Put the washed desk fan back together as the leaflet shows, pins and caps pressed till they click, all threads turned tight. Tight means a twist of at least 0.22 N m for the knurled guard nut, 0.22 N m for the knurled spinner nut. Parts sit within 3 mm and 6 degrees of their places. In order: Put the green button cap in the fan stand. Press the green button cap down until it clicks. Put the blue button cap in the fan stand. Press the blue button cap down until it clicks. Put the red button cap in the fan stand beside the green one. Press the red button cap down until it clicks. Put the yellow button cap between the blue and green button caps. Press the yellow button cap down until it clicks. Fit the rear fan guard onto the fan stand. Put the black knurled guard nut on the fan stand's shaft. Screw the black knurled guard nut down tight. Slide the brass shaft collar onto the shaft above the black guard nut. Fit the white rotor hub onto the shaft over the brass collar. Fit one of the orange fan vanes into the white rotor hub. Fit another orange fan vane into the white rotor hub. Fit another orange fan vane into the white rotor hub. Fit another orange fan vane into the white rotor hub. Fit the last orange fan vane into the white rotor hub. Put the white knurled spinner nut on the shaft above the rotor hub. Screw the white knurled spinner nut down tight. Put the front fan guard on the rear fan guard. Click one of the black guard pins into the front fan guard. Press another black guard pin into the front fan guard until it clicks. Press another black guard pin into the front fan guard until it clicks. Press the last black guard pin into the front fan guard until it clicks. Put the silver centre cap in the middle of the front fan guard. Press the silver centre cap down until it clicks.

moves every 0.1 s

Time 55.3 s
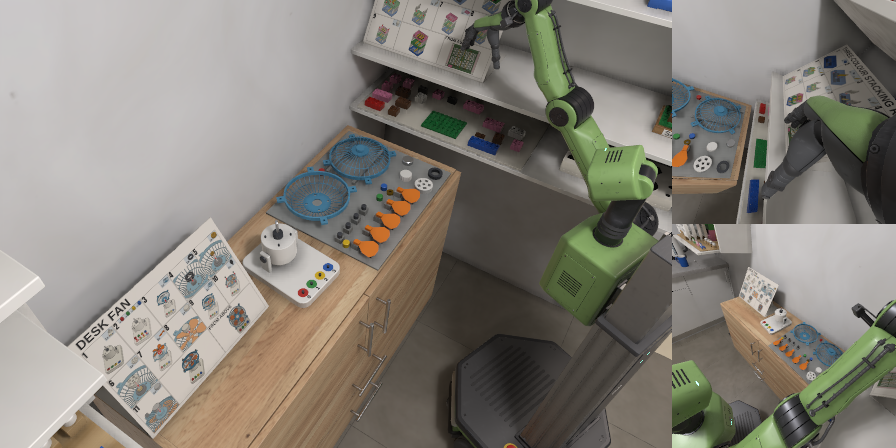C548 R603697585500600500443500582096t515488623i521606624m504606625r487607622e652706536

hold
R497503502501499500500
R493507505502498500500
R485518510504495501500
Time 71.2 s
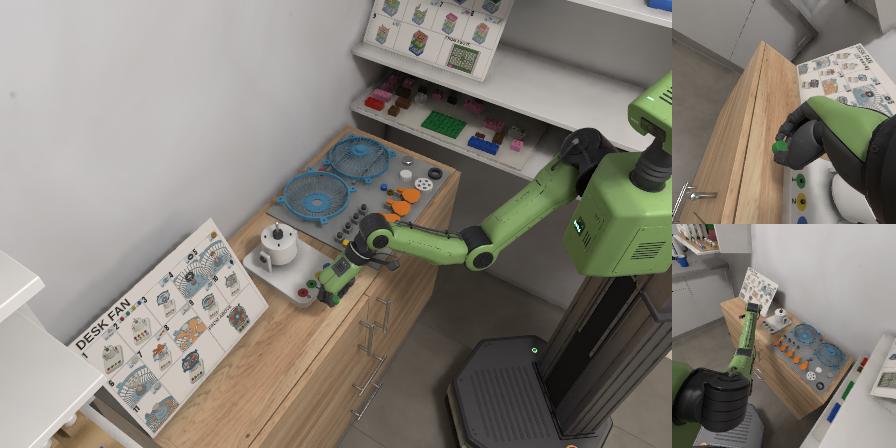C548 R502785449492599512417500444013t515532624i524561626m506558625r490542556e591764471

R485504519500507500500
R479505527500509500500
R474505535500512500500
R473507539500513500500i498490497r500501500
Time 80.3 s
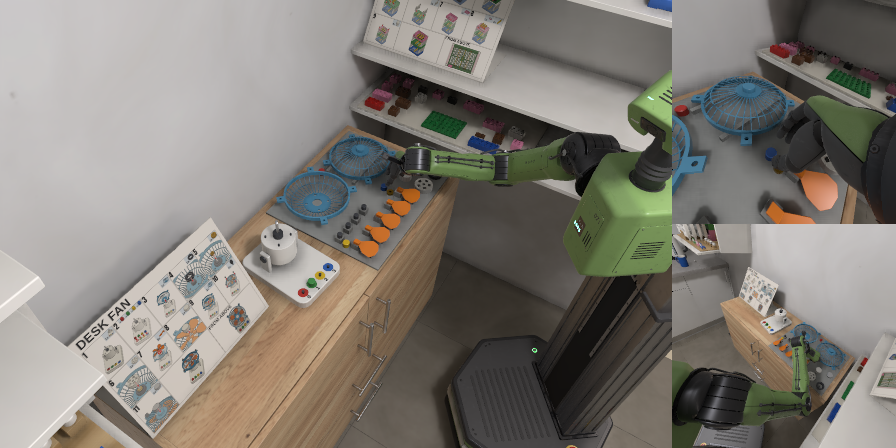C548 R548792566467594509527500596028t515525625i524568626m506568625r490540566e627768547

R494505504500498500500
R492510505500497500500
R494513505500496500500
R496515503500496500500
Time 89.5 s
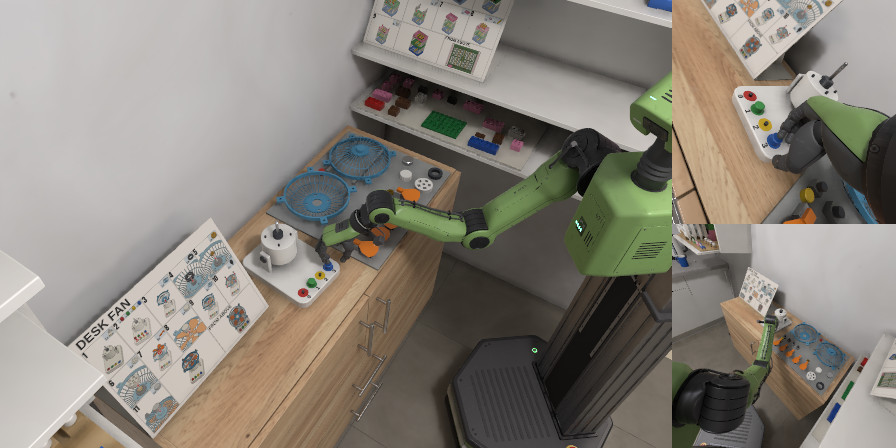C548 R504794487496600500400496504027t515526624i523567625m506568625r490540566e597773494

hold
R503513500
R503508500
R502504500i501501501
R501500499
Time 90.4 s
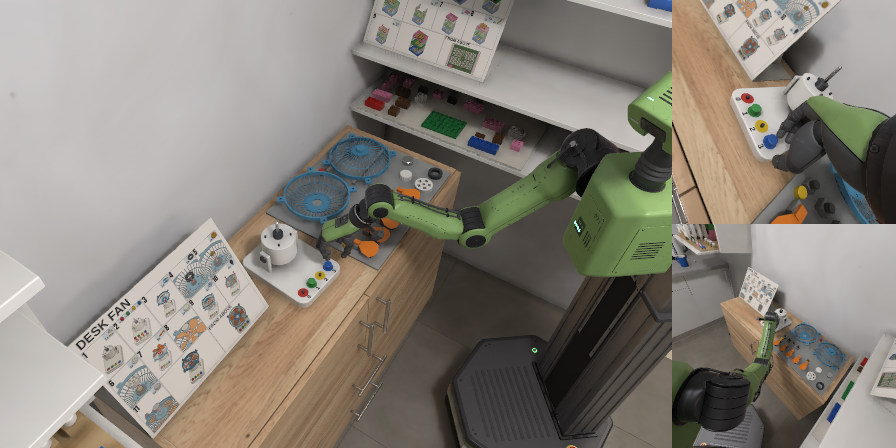C548 R504788489500600500400500506027t515526624i524569626m506568625r490540566e594771495

R485472536500511499500
R482477546500514499500
R484480548500515500500
R488483544500513501500
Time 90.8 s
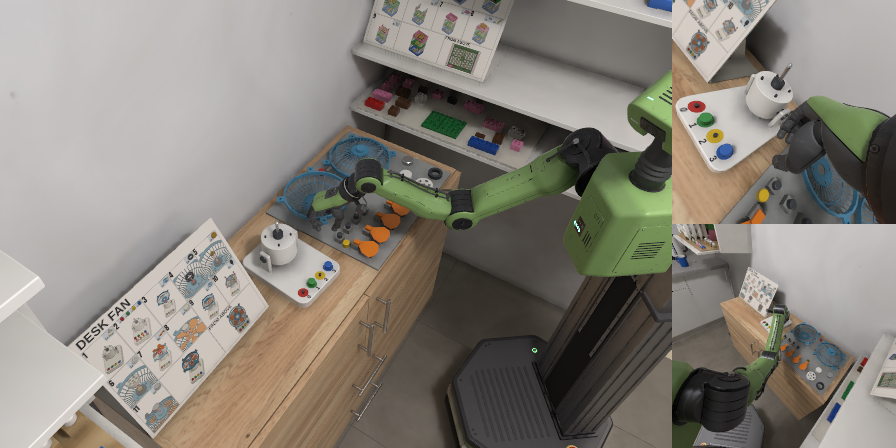C548 R498779504501600501402501522027t515526624i523568625m506568625r490540566e586762504

R493488531500509501500
R496492519500506501500
R498496510
R499499504500501500500
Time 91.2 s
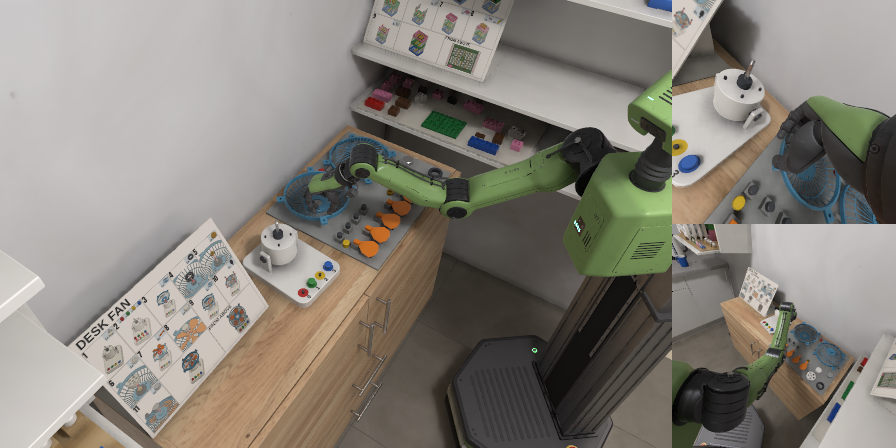C548 R495774515500600500406500534027t515526624i523568625m506568625r490540566e584758509

hold
hold
B501500500
B509500496
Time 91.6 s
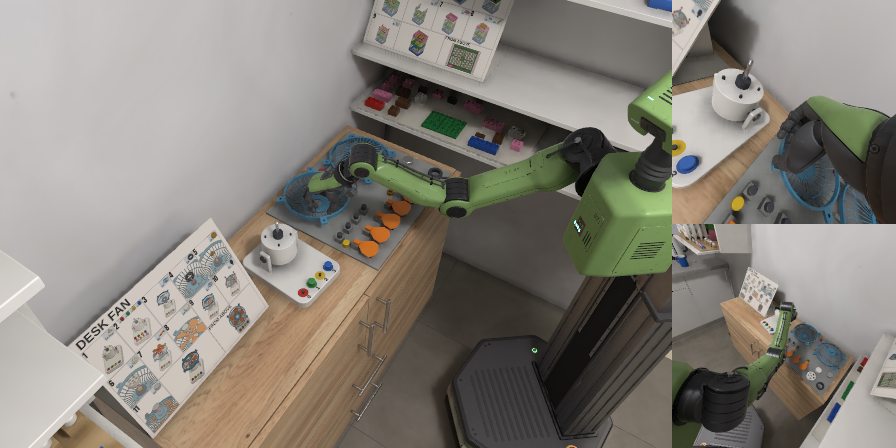C548 R495774516500600500406500534027t515526624i523568625m506568625r490540566e584758509

B523500490
B539499482
B550499476
R497503501 B555499475
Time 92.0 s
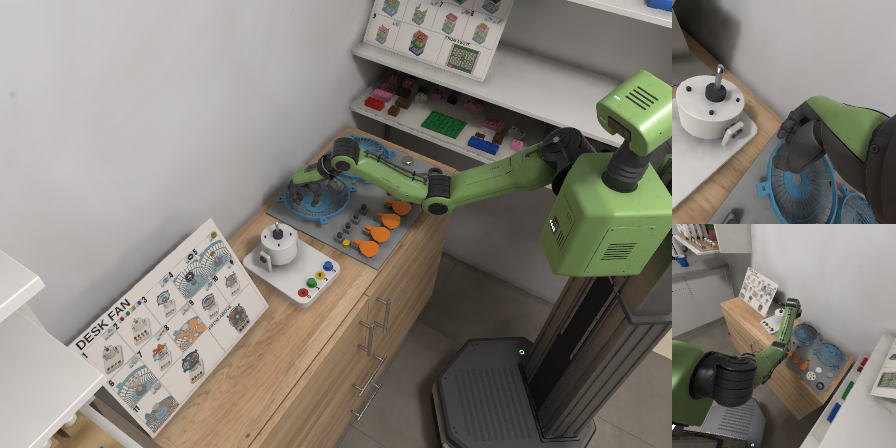C548 R481774524500600500408500539027t515526624i523568625m506568625r490540566e573758512

B552499477
B543499480
B529499486
R502498499 B513500493
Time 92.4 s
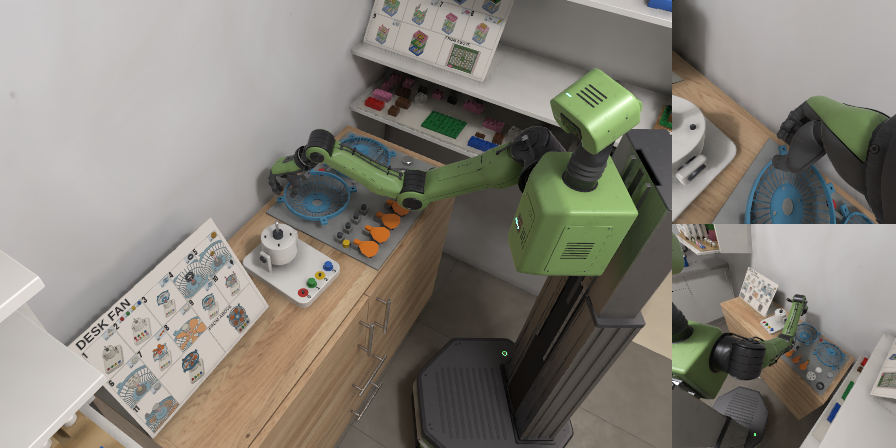C548 R469775533500600500410500544027t515526624i523568625m506568625r490540566e558758517

B502500490
B498500476
R503498501 B499500457
B500500442
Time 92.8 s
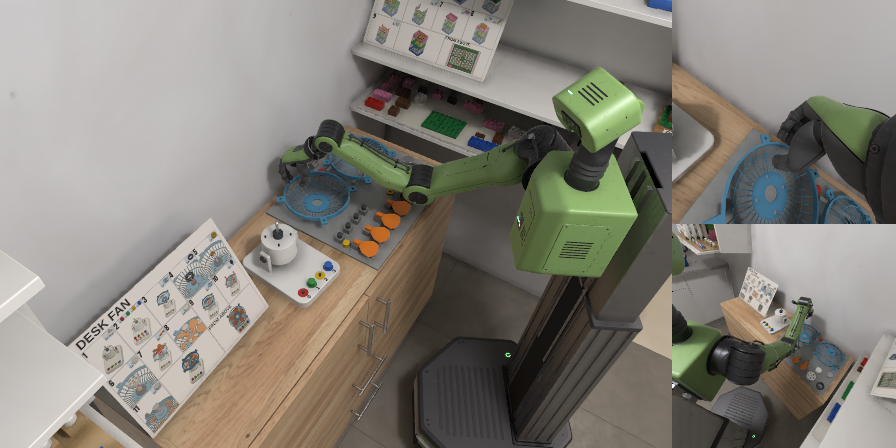C548 R476774544500600501413500550027t515526624i523568625m506568625r490540566e562758522

R500502502 B500500434
R500500501500500500500 B500500433
B500500438
R500499499 B500500449
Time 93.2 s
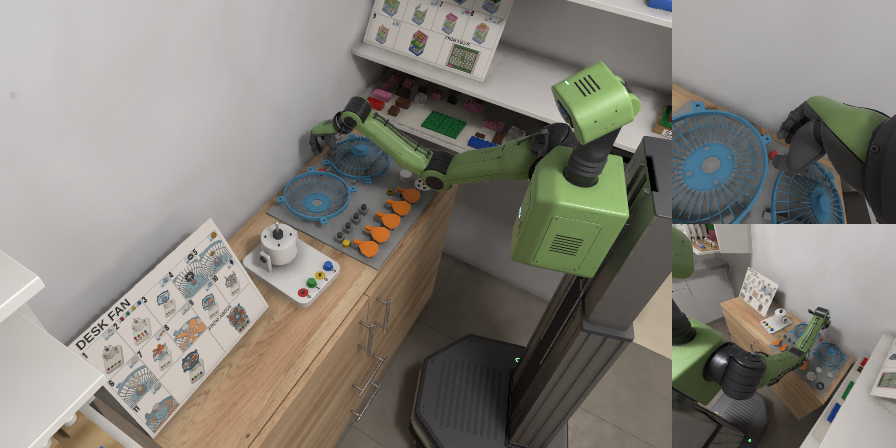C548 R497774574500600501424500565027t515526624i523568625m506568625r490540566e577758535

B500500464
B500500481
R499500499
R499500498
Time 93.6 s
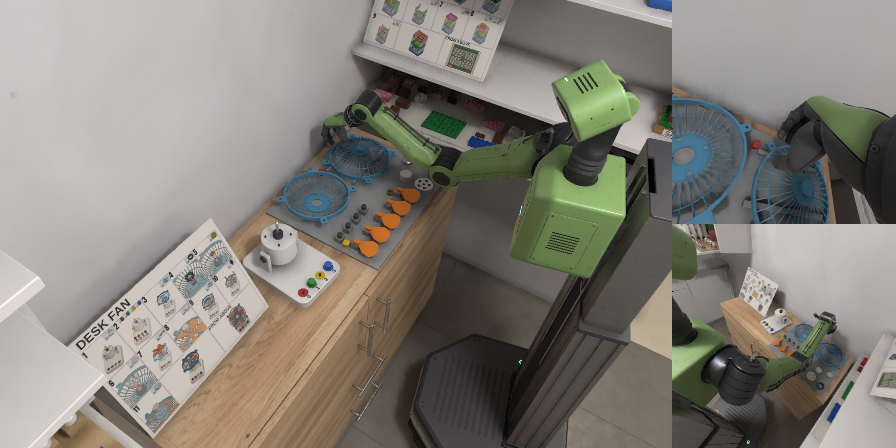C548 R505774583500600500429500571027t515526624i523568625m506568625r490540566e583758539

hold
hold
hold
R497504501500500500500
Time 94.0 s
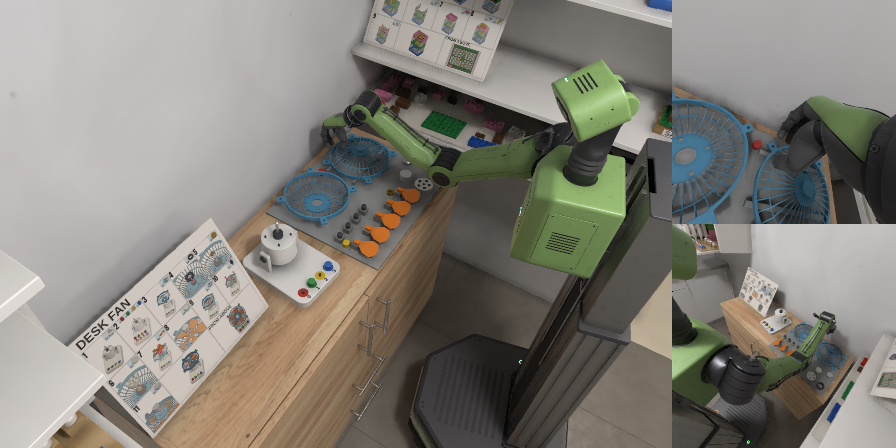C548 R505774583500600500429500570027t515526624i523568625m506568625r490540566e583758539

R494510503500499500500
R489519506
R485527509500498500500
R484531509500498500500
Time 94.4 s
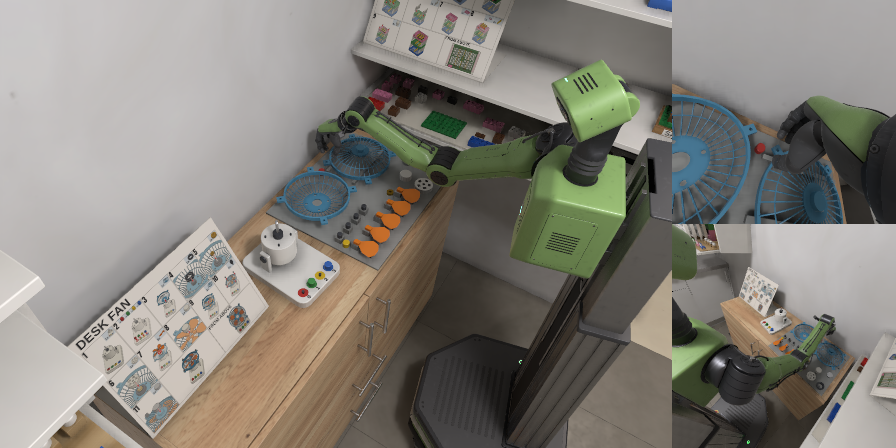C548 R501781585500600500428500569027t515526624i523568625m506568625r490540566e582757539

R485531509500498500500
R489523507
R494514504
R497506502
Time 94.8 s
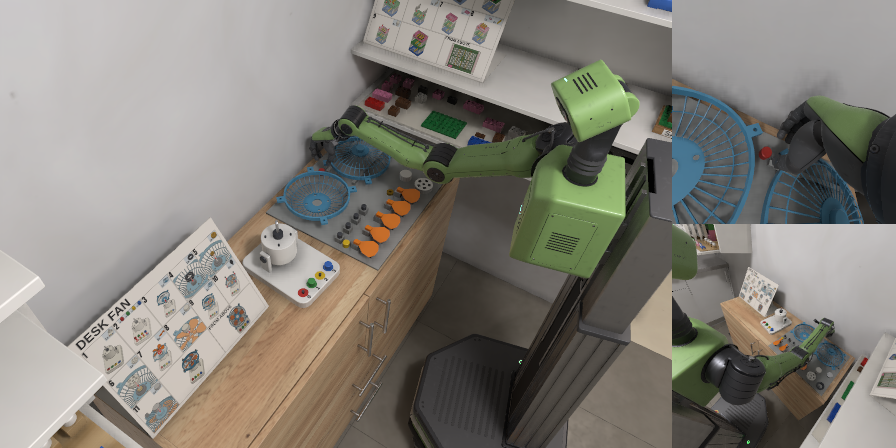C548 R496792588500600499426501568027t515526624i523568625m506568625r490540566e579754539

hold
hold
hold
R498504497500499500500
R496508495500498500500
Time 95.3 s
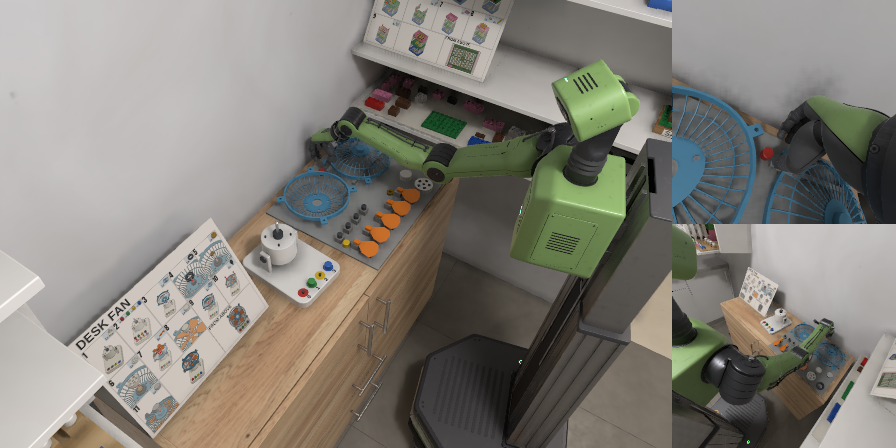C548 R495793587500600500426500567027t515526624i523568625m506568625r490540566e579754538

R496512495500498500500
R497514497500498500500
R499516499
R500514500
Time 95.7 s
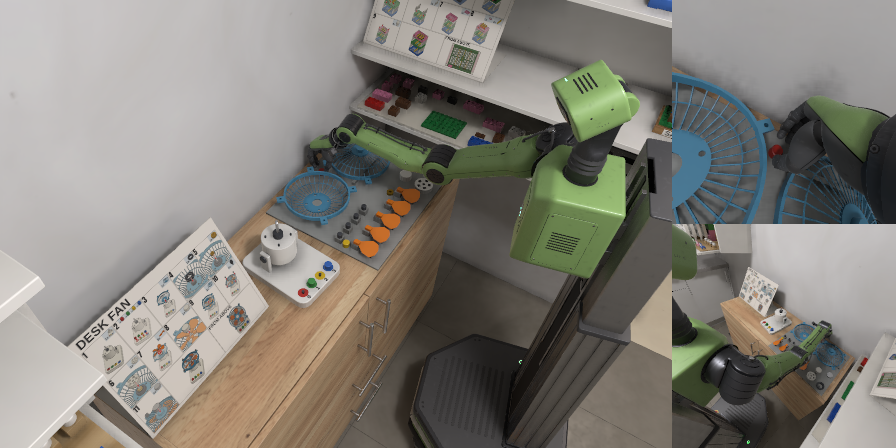C548 R494798586500600500424500565027t515526624i523568625m506568625r490540566e578754537

R500512499
R500510499500499500500
R500506500
hold
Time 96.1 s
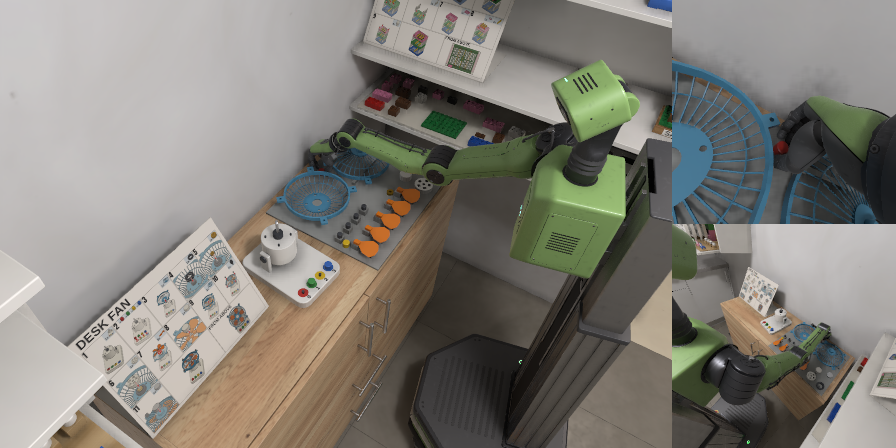C548 R494803586500600500424500565027t515526624i523568625m506568625r490540566e578754537

hold
R500499500
hold
hold
hold
R500499500
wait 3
Rt500505500i500496500m500496500
hold
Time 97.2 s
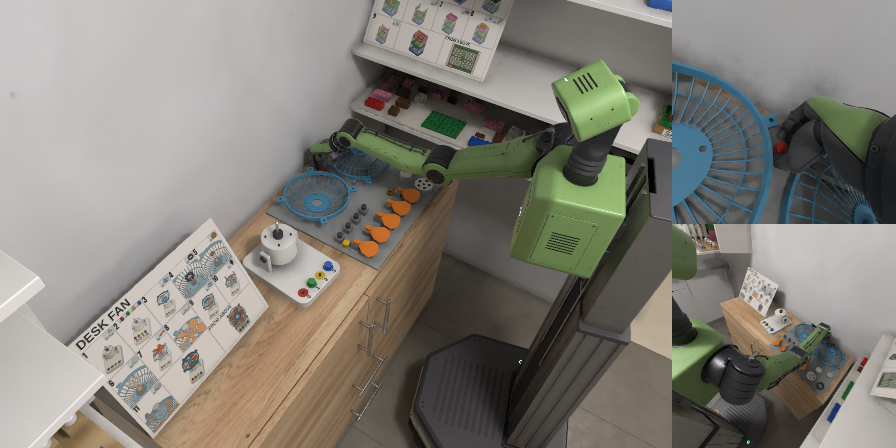C548 R494802586500600500424500565025t515527624i523567625m506567625r490540566e578754537

Ri500495500m500496500
Rt500504500i500495500m500496500
Rt500504500i500495500m500496500
Rt500499500i500497500m500496500
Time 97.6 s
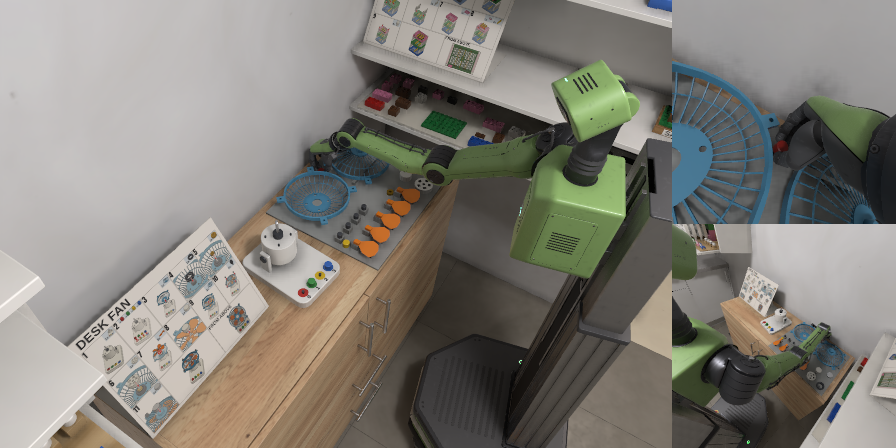C548 R494802586500600500424500565016t515531625i524561626m506562625r490540566e578754537

Rt500503499m501500500
Rt501509498i499497499m500498499r500500498
Rt502515496i499495498m500496498r500500497
Rt502515495i499494497m499494497
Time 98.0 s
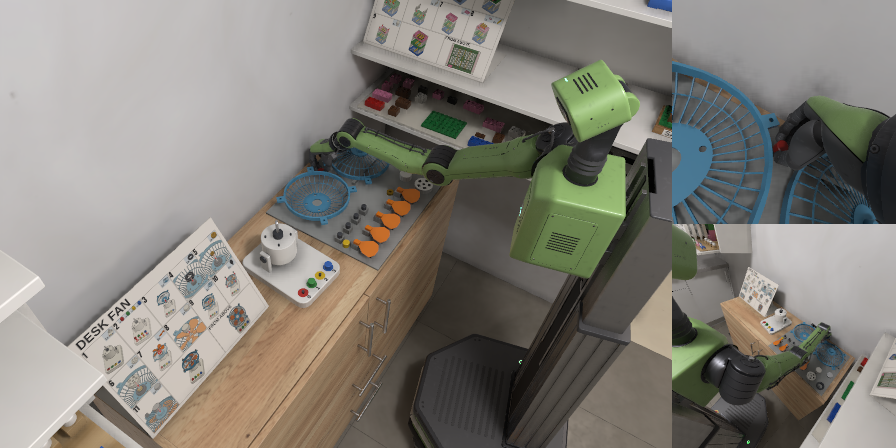C548 R494802586500600500424500565014t515533624i524561626m506562625r490540564e578754537

R500498500t502515495i499491497m500493497r500500497
R500494500t501514496r500500497
R500490500t501513496
R500490500r500500497
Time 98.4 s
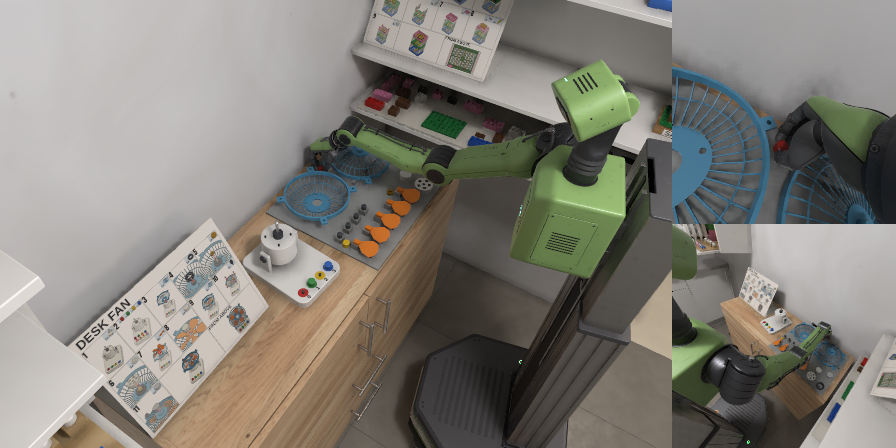C548 R494800586500600500424500565013t515533624i524561625m506561625r490540561e578754537

R499492500500500500500
Rt502514496r500501497
R500499500
hold
Rr500501498
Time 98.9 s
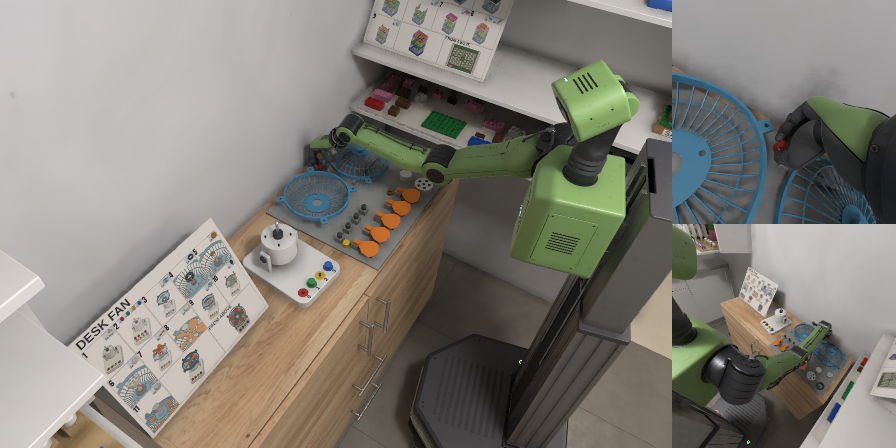C548 R494798586500600500424500565013t515533624i524560625m507561625r490542556e578754537

hold
R500499500
R500495500e500495500
R500486500e500487500
R500479500e500481500
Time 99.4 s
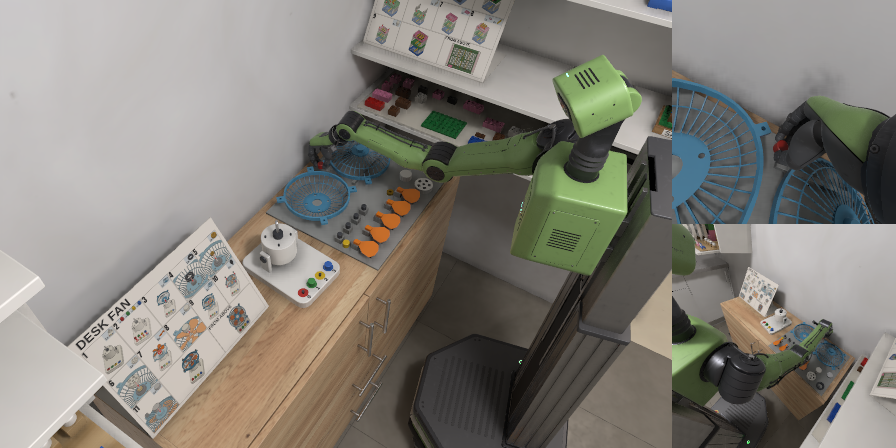C548 R494794587500600500424500565013t515533624i524560625m507561625r490542556e578751537

R500476500e500479500
R500479500e500480500
R500485500e501482500
hold
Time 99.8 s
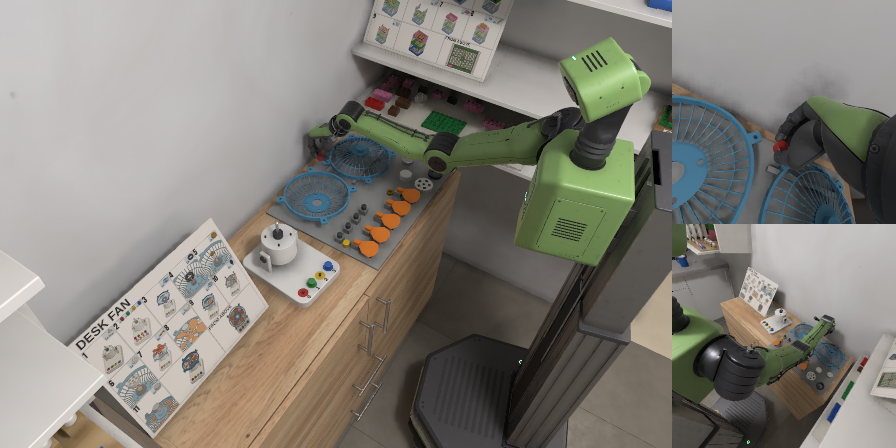C548 R494787587500600500424500565013t515533624i524560625m507561625r490542556e578743537

hold
hold
hold
hold
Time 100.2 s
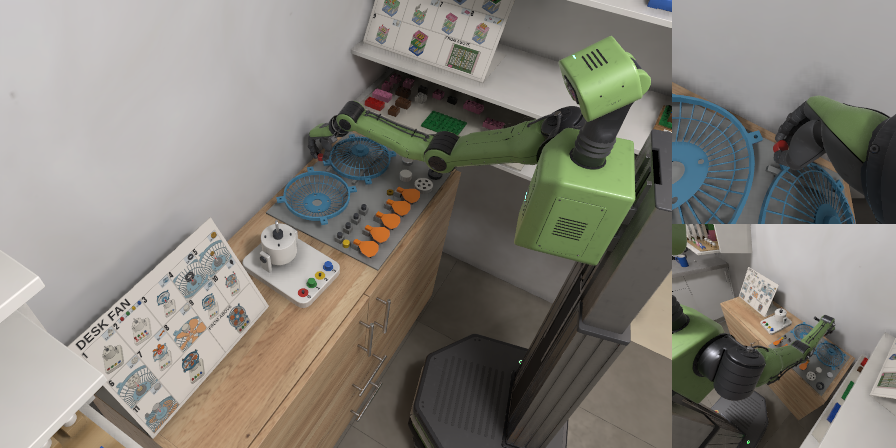C548 R494787587500600500424500565013t515533624i524560625m507561625r490542556e578742537

R506495496500501500500
R513490492
R523483486500502500500
R532476480500503500500
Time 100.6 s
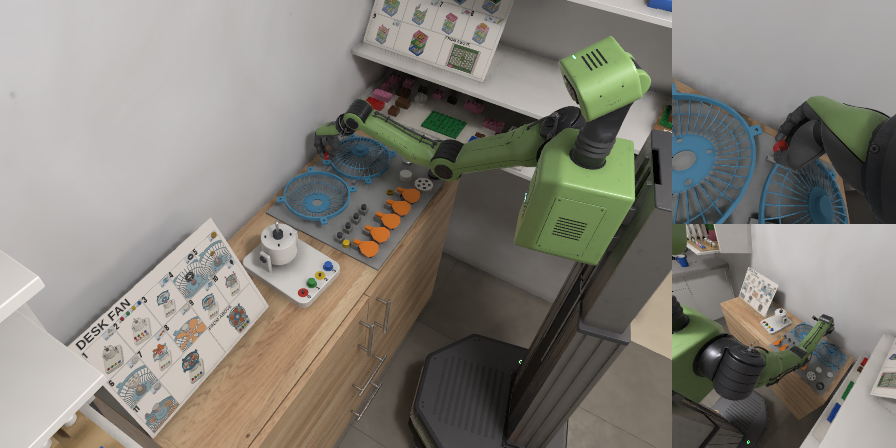C548 R499783583500600500425500566013t515533624i524560625m507561625r490542556e583749536

R540470475500504500500
R545466471499504499500
R547465470499504499500t503514496r500501500
R547466470500504499500
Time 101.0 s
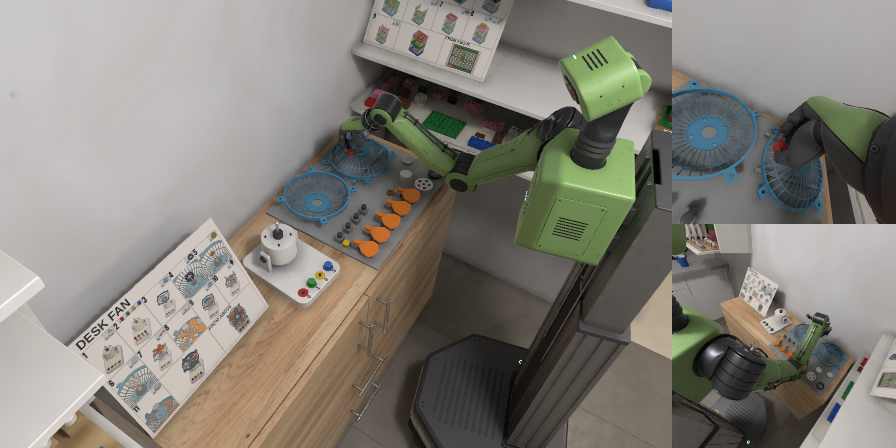C548 R520768570500600501429499571013t515533624i524561625m506561625r490543556e595759535

R547469470501502501500
R546474470504499502500
R546492470505496502500
R547512469505494502500
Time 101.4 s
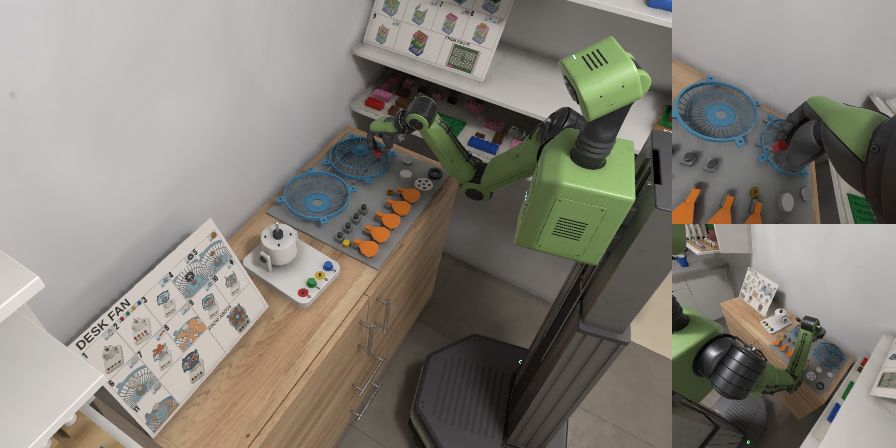C548 R539761558496600507428492569013t516533624i524561625m506561625r490543556e606766533

R543532471504493500500
R537545475502492498500
R534551476500492497500
R535551475499492497500
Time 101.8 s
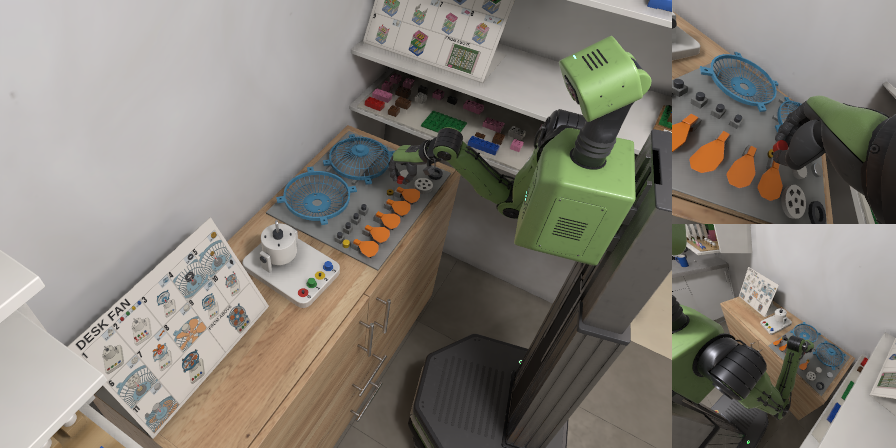C548 R555779547497600509420492560013t516533624i524561625m506561625r490543556e632776524

R539547473499492498500
R542543471498492498500
R545537469498493498500
R548534468497493498500
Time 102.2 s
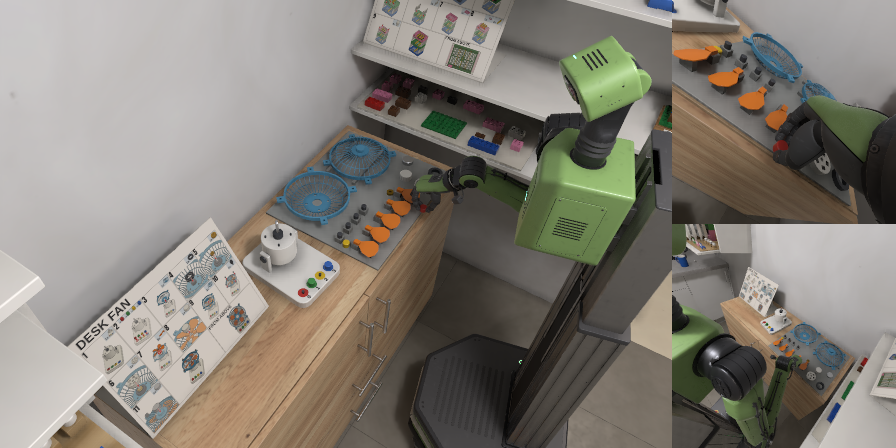C548 R574796535499600507414496551013t516533624i524561625m506561625r490543556e661775513

R549530467496493499500
R549529466496493499500
R543534470496494499500
R533539477497495499500
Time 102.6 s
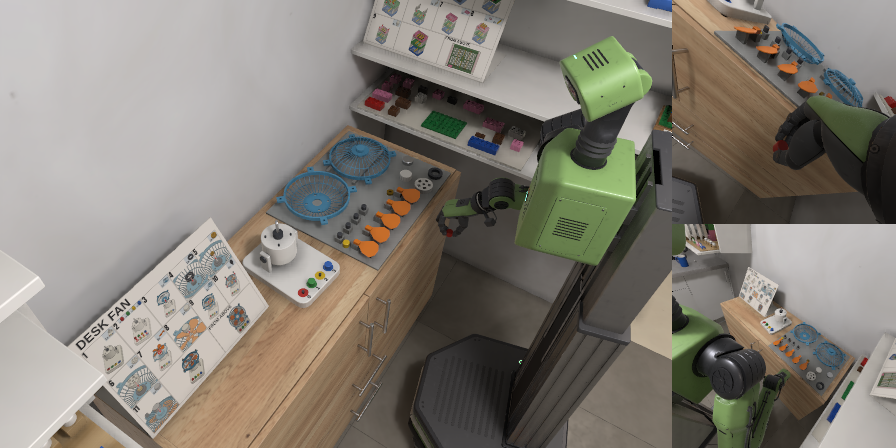C548 R591808523500600502410499543013t516533624i524561625m506561625r490543556e686764503

R520535485498497499500
R510525492
R503514497
hold
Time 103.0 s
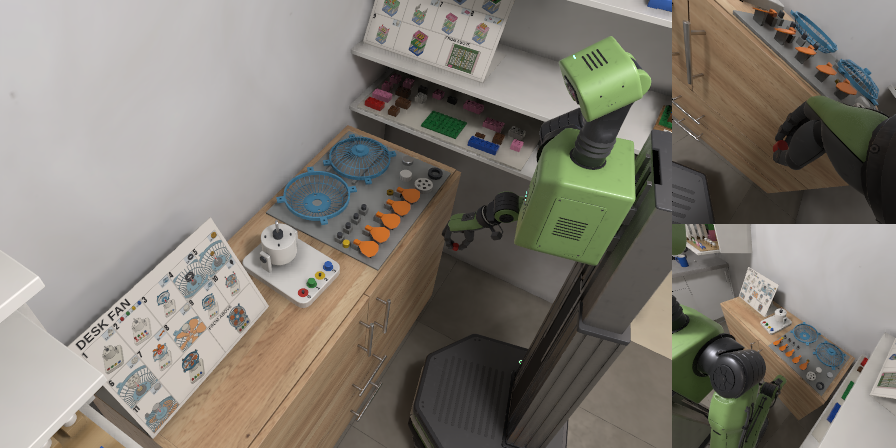C548 R597819519500600500409500541013t516533624i524561625m506561625r490543556e691761497

hold
hold
B500500499
B500500495
Rt501515495m499495498 B500500489
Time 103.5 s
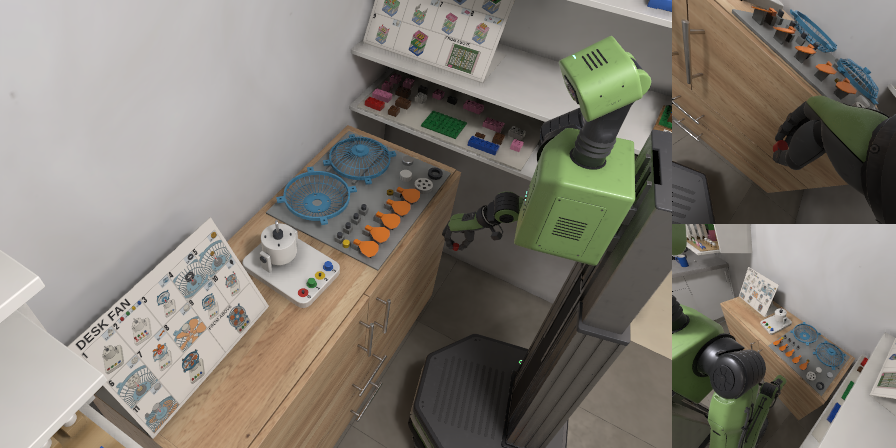C548 R597819520500600500409500542013t516533624i524561625m506561625r490543556e691761496

B500500482
B500500475
B500500468
B500500462
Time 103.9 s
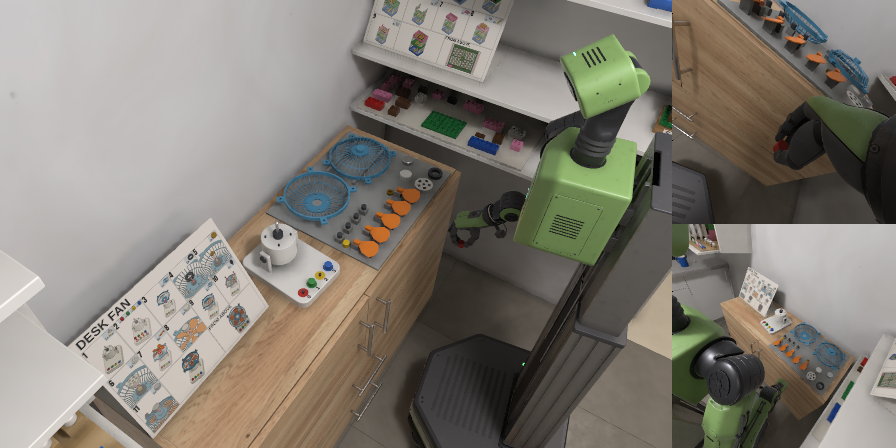C548 R603819523500600500413500549013t515533624i524561625m506561625r490543556e694761492

B500500457
R501500500 B500500451
B500500446
B500500441
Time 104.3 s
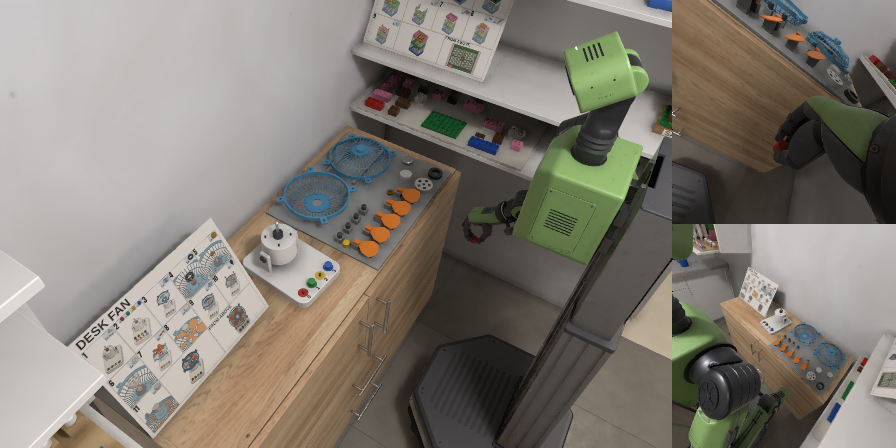C548 R614819527500600500421500561013t515533624i524561625m506561625r490543556e699761484

B500500436
B500500432
B500500428
B500500424
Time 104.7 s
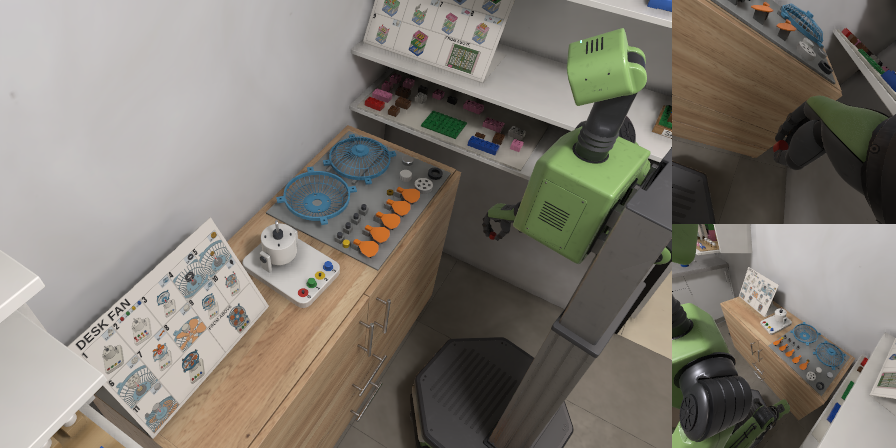C548 R628819530500600500433500574013t515533624i524561625m506561625r490543556e705761472

B500500420
B500500418
B500500416
B500500414
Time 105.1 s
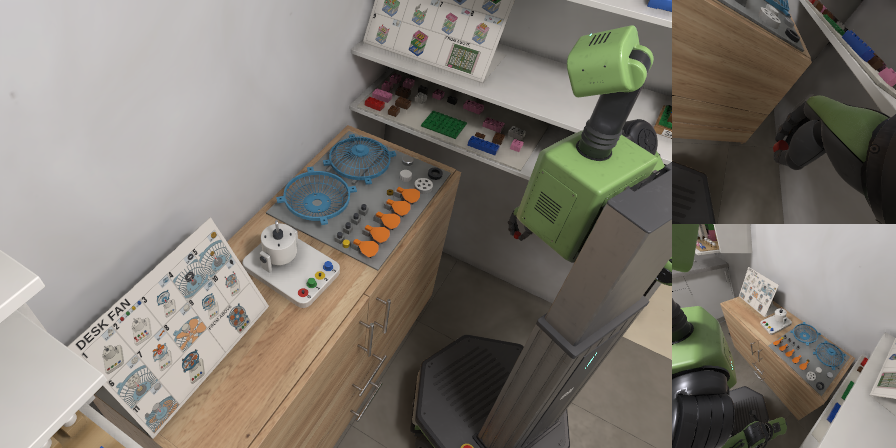C548 R649819530500600500455500589013t515533624i524561625m506561625r490543556e708761455

Rt501514496 B500500413
B500500412
B500500412
B500500413
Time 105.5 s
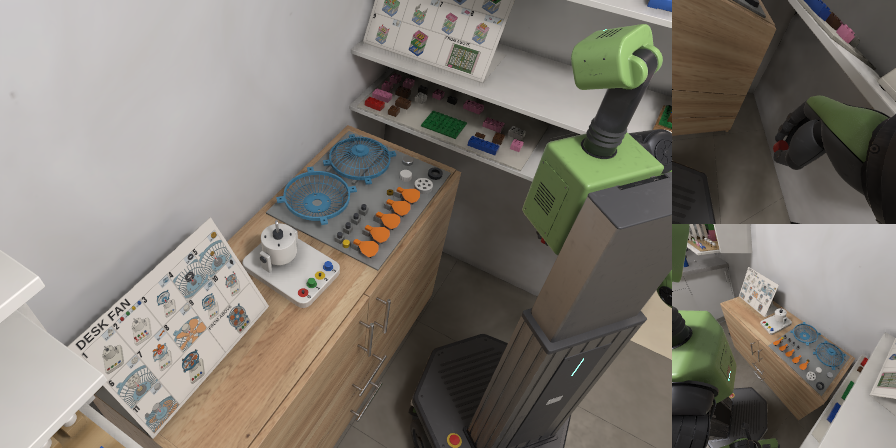C548 R669819524500600500479500598013t515533624i524561625m506561625r490543556e707761437

B500500413
B500500414
B500500417
B500500419
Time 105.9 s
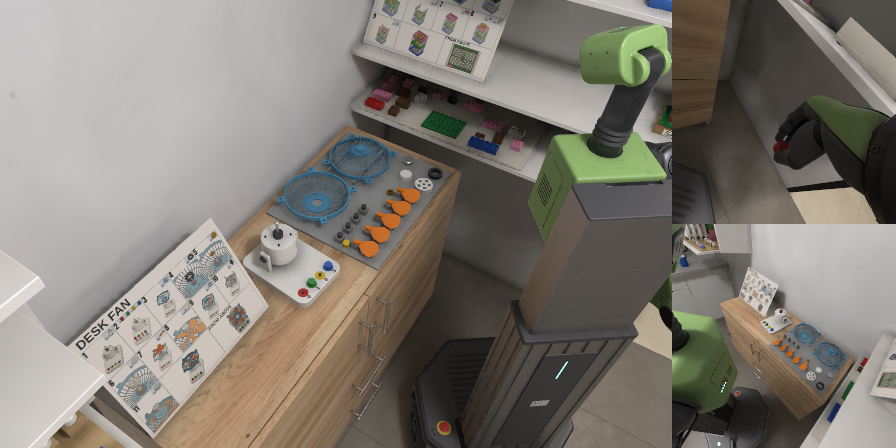C548 R686819514500600500504500600013t515533624i524561625m506561625r490543556e701761420

B500500422
B500500425
B500500429
B500500433
